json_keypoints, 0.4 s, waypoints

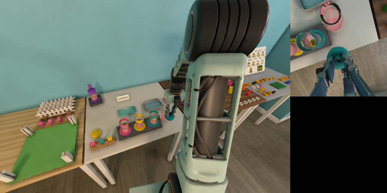R 444 -108 179, 1 -1 -100, 9 -100 1, 22. Base. Camera 3 122 739, 74 -12 -66, -16 -99 0
{"arm": {"points": [443.2, -107.0, 299.0, 442.5, -86.7, 178.8, 446.3, -128.9, 179.1]}, "base": [0.0, 0.0, 0.000]}

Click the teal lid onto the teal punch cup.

{"arm": {"points": [490.6, -30.7, 304.5, 490.6, -15.2, 184.4, 491.7, -46.9, 184.5]}, "base": [0.5, -0.4, 0.001]}
